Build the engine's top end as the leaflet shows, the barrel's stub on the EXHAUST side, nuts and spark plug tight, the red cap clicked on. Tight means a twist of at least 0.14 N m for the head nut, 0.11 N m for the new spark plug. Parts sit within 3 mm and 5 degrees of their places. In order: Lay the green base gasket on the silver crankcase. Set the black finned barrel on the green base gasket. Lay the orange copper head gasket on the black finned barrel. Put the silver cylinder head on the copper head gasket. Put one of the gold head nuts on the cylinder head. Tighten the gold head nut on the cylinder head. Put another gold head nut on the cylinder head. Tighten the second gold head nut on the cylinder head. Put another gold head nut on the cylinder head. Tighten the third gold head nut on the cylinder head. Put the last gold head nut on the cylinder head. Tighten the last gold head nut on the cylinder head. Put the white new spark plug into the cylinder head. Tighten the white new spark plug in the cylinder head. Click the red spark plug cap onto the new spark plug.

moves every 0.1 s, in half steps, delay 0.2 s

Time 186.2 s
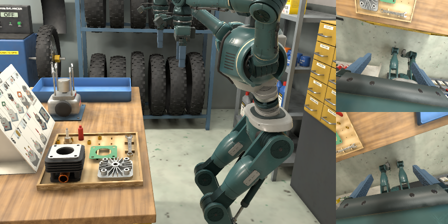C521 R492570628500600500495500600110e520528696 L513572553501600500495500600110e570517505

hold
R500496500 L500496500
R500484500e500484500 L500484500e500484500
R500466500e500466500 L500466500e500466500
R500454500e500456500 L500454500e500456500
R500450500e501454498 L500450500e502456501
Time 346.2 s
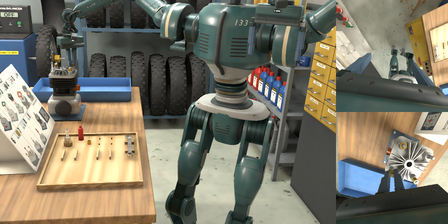C521 R392599643500600501418500443012e460515652 L571548478500600500413500550110e643493499

R504504501501612498500
R504504501501612498500e492482477
R504504501502612497500
R503504502501602498510
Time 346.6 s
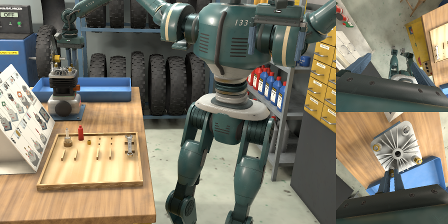C521 R392599643499600501403499524012e459510647 L571548478500600500413500550110e643493499

R502504501501544498500
R502504501501474498500
R500500500498424499500
R500498500498396499500e511522530
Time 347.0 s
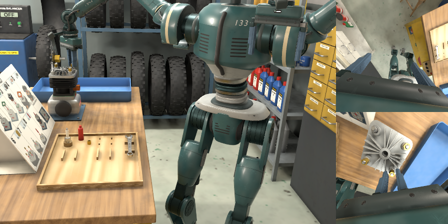C521 R393600643500600501425499566022e457507643 L571548478500600501413500550110e643493499

R500498500500384500500
R500500500500382500500
R501502498500384500500
R500500500500384500500
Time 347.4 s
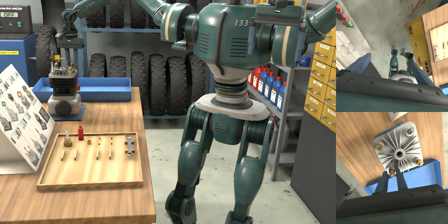C521 R393599643500600501400500495022e459511648 L571548478500600500413500550110e643493499

R500500500498384499500e508526523
R498500499498384499500
R498500499500382500500
R500500500500382500500
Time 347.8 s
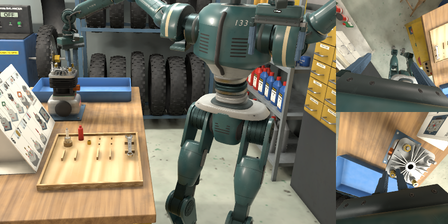C521 R393600643501600501439501421022e460516653 L571548478500600501413500550110e643493499

R500500500498384499500
R500500500498384499500
R500500500497384500500e506522516
R500500500497382500500
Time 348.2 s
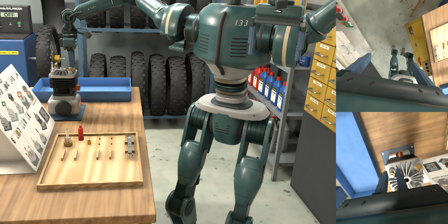C521 R393600643501600502522501403022e461520655 L571548478500600500413500550110e643493499

R500500500500382500500
R500500500500384500500
R500498497498384499500
R500498500498384499500e503522510
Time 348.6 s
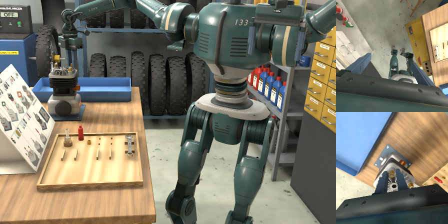C521 R393600643500600501589500455022e462524658 L571548478500600500413500550110e643493499

R500500500500384500500
R500500500500382500500
R500500500498384499500
R498500499498384499500
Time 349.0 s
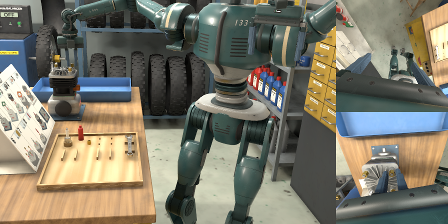C521 R393600643500600501592499539022e463527660 L571548478500600501413500550110e643493499

R500500500500384500500e501516506
R500500500500390500478
R500500500498430499500
R500500500500472500500
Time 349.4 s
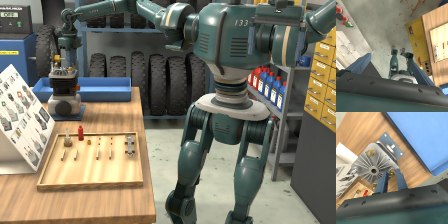C521 R393600643500600502530498596022e463530661 L571548478500600500413500550110e643493499

hold
hold
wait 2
R500500497500546500500
R500500497500594500500
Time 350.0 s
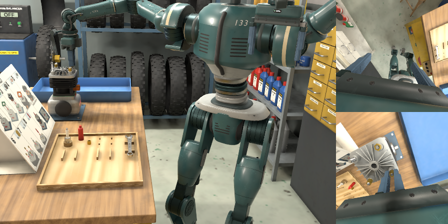C521 R393600643500600502508498600012e463531661 L571548478500600500413500550110e643493499

R501502498500612500500e500492497
R500502500500612500500
R500502500500614500500
R500502500502614501500
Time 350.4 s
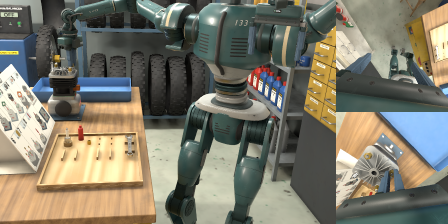C521 R393600643500600501550499587012e463529661 L571548478500600500413500550110e643493499

R500502500502612501500e498490496
R500502500500612500500
R501502498500612500500
R503502500500612500500
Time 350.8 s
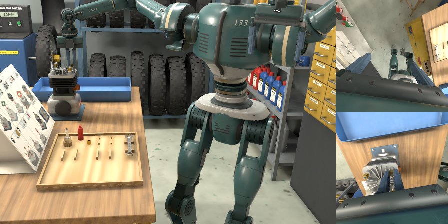C521 R392600643500600501599500510012e463526659 L571548478500600500413500550110e643493499

R503502500501612498500e497488493
R503502500501612498500
R503502500503612500500
R503502500503614500500
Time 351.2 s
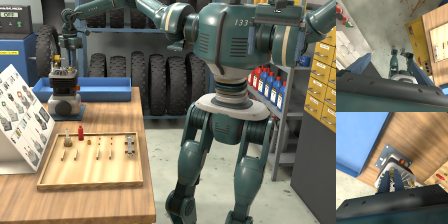C521 R392600643500600501574500432012e462523658 L571548478500600500413500550110e643493499

R503502500501612498500
R503504500501612498500e497488490
R503504500501612498500
R503504500501612498500
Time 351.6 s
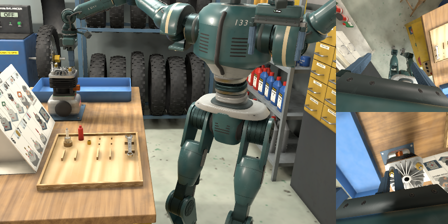C521 R392600643500600501509501400012e461519655 L571548478500600500413500550110e643493499

R504504501501612498500
R504504501501612498500
R503504500501612498500e493482483
R503504500501612498500
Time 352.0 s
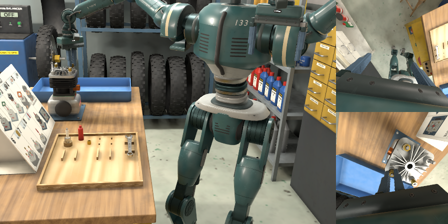C521 R392599643500600501425500434012e460515653 L571548478500600500413500550110e643493499

R503504500501612498500
R504504501502612497500
R504504501502612497500e490484476
R503504502501602498510
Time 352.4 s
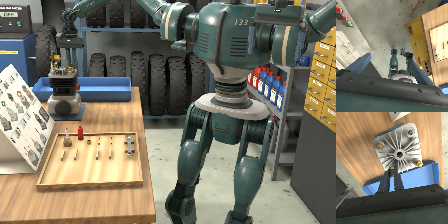C521 R392599643499600501401499513012e459511648 L571548478500600500413500550110e643493499

R502504501501542498500
R500502500501474498500
R500500500498424499500
R500498500498396499500
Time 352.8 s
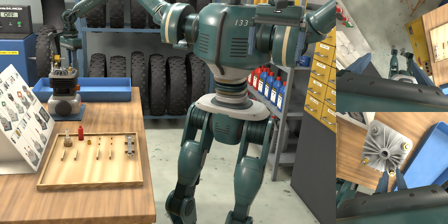C521 R393600643500600501428499570021e457508644 L571548478500600501413500550110e643493499

R500500500500386500500
R500500500500384500500e510524527
R500500500498382499500
R498500499497382500500
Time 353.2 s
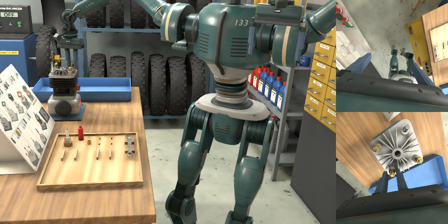C521 R393600643501600501401500517022e459511648 L571548478500600500413500550110e643493499

R498500499499382502500
R501500498500384500500
R500500500500384500500
R500500500498384499500e506522516
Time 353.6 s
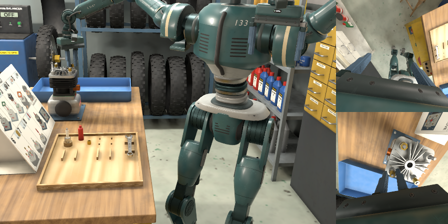C521 R392600643500600501432501427022e461516653 L571548478500600500413500550110e643493499

R500500500498384499500
R500500500500382500500
R500500500499384502500
R500500500498384499500e504522512
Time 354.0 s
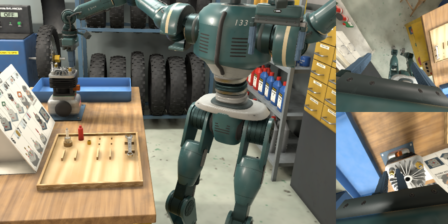C521 R393600643501600501512501401022e461521656 L571548478500600500413500550110e643493499

R500500500498382499500
R498500499498382499500
R500498500500384500500
R500498500500384500500
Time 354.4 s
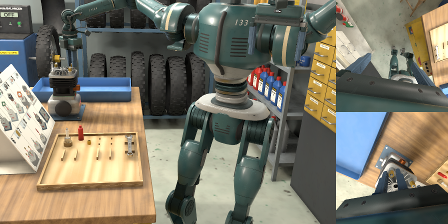C521 R393600643501600501584500445022e462524658 L571548478500600500413500550110e643493499

R500500500498382499500e504518508
R500500500498382499500
R500500500498384499500
R500500500500384500500
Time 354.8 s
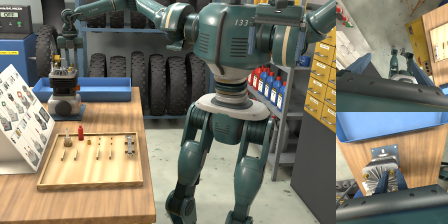C521 R393600643501600501595499530022e463527660 L571548478500600501413500550110e643493499

R498500499500384500500e501516506
R500500500498390499478
R500500500498430499500
R500500500500472500500
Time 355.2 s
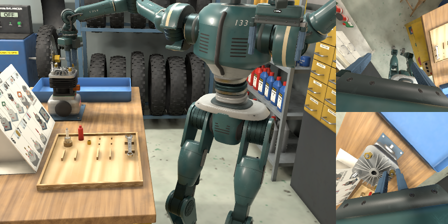C521 R393600643500600502549498587022e463530661 L571548478500600500413500550110e643493499

hold
hold
hold
hold
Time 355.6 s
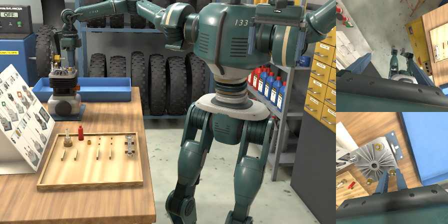C521 R393600643501600501507499600017e463531661 L571548478500600500413500550110e643493499

hold
hold
R500500497500546500500
R500500497500592500500
R498502499500608500500e500494497
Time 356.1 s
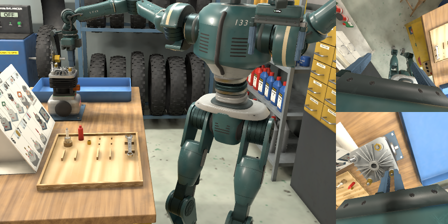C521 R393600643501600502512498599012e463531661 L571548478500600500413500550110e643493499

R500502500502610501500
R500502500502610501500
R500502500502608501500
R500502500502608501500e498490496
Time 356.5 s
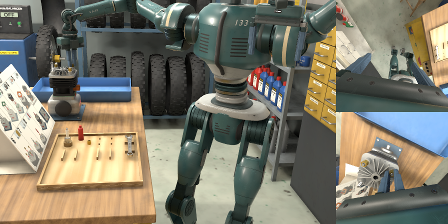C521 R393600643500600501580499560012e463529660 L571548478500600500413500550110e643493499

R500502500500610500500
R500502500500610500500
R502502501501610498500
R503502500501610498500e497488493
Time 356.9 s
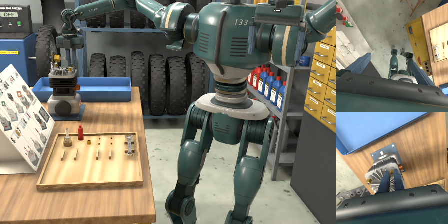C521 R392600643500600501599500484012e463526659 L571548478500600500413500550110e643493499

R503502500501608498500
R503502500501608498500
R503502500501608498500
R503502500501610498500e497486490
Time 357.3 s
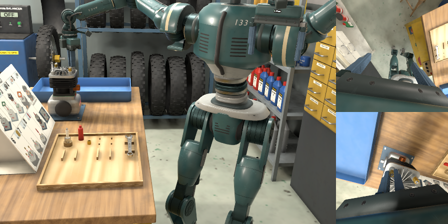C521 R392600643500600501555501417012e462523658 L571548478500600500413500550110e643493499

R503502500501606498500
R503502500501584498500
R503502500501562498500
R503502500501550498500
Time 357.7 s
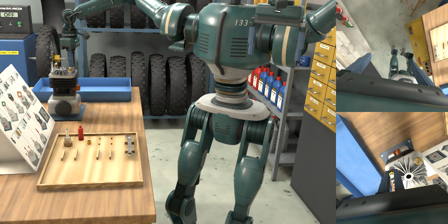C521 R392600643500600501480501402012e461520656 L571548478500600500413500550110e643493499

R503502500501548498500
R503502500501548498500e498496496
R503502500501548498500
R503504500501548498500
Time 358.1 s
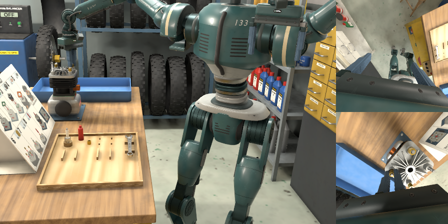C521 R392600643500600501444501417012e461517654 L571548478500600500413500550110e643493499

R503504500501548498500
R503504500501548498500
R503504500501546498500
R503504500501546498500
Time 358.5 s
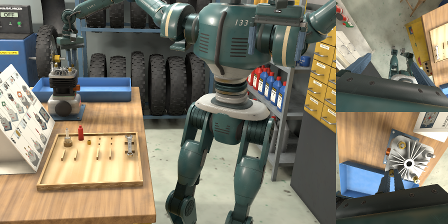C521 R392600643500600501418500442012e460516653 L571548478500600500413500550110e643493499

R503504500501546498500
R500500500500488500500
hold
hold
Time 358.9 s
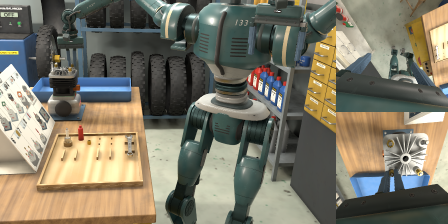C521 R392600643500600501405500468012e460514651 L571548478500600500413500550110e643493499

hold
hold
R500500500500510500500
R500500500500522500500
R500500500500528500500
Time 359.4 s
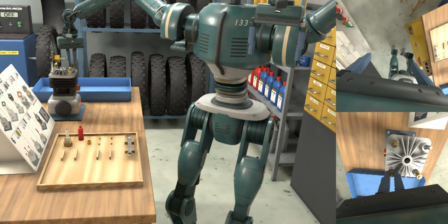C521 R392600643500600501410500456012e460514651 L571548478500600500413500550110e643493499

R500500500500528500500
R500500500500518500500
hold
hold
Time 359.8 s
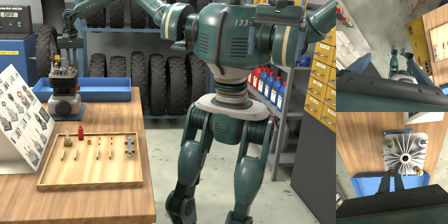C521 R392600643500600501404500472012e460513650 L571548478500600500413500550110e643493499

R500500500500502500512
hold
hold
hold
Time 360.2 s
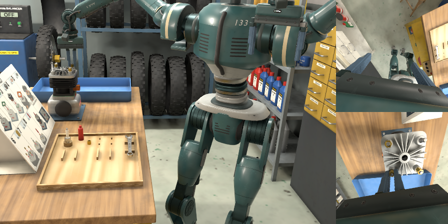C521 R392600643500600501403500475013e460513650 L571548478500600500413500550110e643493499

R500496500
R500476500
R502456494500496500500
R513450468500474500500
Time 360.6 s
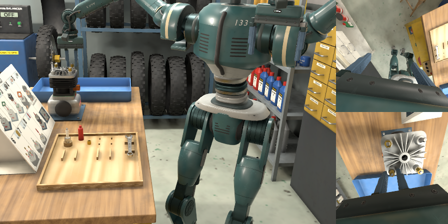C521 R392600643500600501403500476024e460513650 L571548478500600500413500550110e643493499

R525458437500448500500e523482506
R537484413500426500500
R542510398498414499500
R543530393498408499500
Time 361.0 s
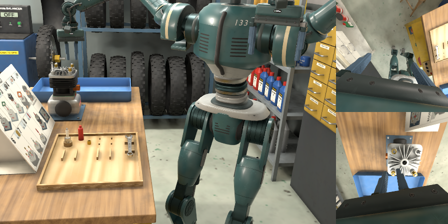C521 R394591638499600501407500463024e463508650 L571548478500600500413500550110e643493499

R541542397499408502500
R540550401499410502500
R542554402498410499500
R541556404498410499500e454550485
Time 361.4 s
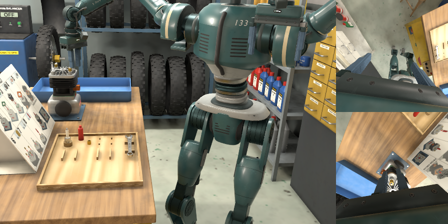C521 R404595614499600501456500410024e462510650 L571548478500600500413500550110e643493499

R538558404498410499500e451558483
R537558406497412500500e448564473
R538560407499412502500
R539560406499410502500
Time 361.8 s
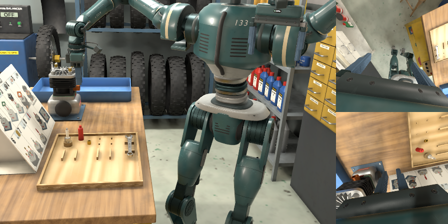C521 R412608593500600500523500403024e452520647 L571548478500600500413500550110e643493499

R539558406500410500500
R539558406498412499500
R537556409498414499500
R531548421499426502500
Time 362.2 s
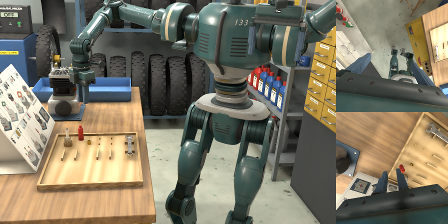C521 R420621572500600500579501439024e441539638 L571548478500600500413500550110e643493499

R525538437499442502497
R517526458499460502497
R510516475500476500497
R506508487500488500500
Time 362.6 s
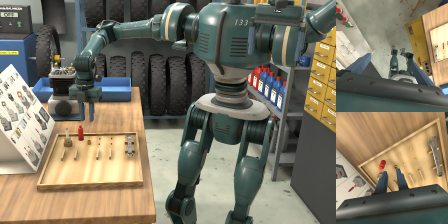C521 R427631555500600500600500490024e437561627 L571548478500600500413500550110e643493499

R503504492498494499500
hold
hold
R500500500500500500500
